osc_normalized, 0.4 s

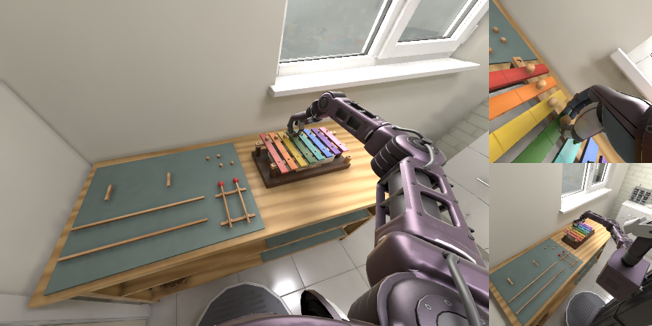R 630 -352 128, 0 1 -100, 95 32 1, 17, tips 13 25 104, 20 54 105, 5 54 105, -8 34 55, -18 33 49. Base. Head -13 47. Camera 129 -21 552, 66 -15 -73, -22 -97 0

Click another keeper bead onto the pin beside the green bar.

[0.000, 0.000, 0.000, 0.000, 0.000, 0.000, 1.00, 0.000, 0.029, -0.005, -0.006, -0.003, 0.000, 0.000, -0.007, -0.007, 0.000, 0.001, -0.011, 0.002, 0.003, -0.010, 0.000, 0.000, 0.000, 0.000, 0.000]
